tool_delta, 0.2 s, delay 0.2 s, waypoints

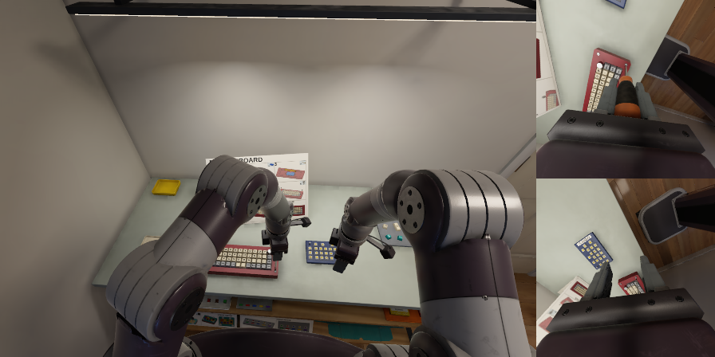R 208 658 322, 0 100 -1, -39 -1 -92, 50. L 26 730 382, 0 100 0, 12 0 -99, 31. Base. Head 4 45. Camera 1769, 0 71 70, 100 0 0

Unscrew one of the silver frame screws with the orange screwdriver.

R500500500500499500500 L501500500500500607469 B500500500
